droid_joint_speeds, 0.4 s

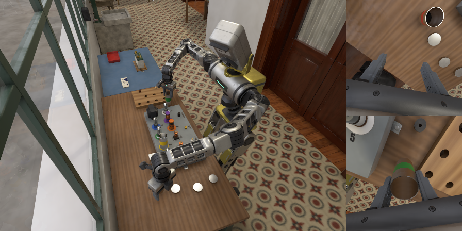R joints 78 90 -91 130 -99 80 5, 296 -347 105, 0 0 -100, 59 -80 0, 45. L joints 104 33 -121 42 -65 84 -59, 592 363 193, 0 0 -100, -90 -44 0, 68. Torso joints 438. Base. Camera 697 768 1020, -27 -68 -69, -92 38 -2

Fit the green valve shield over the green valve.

[0.36, -0.27, 0.45, 0.00, 0.52, 0.62, 0.25, 0.68, 0.00, 0.00, 0.00, 0.00, 0.00, 0.00, 0.00, 0.38, 0.000, 0.000, 0.000, 0.000]
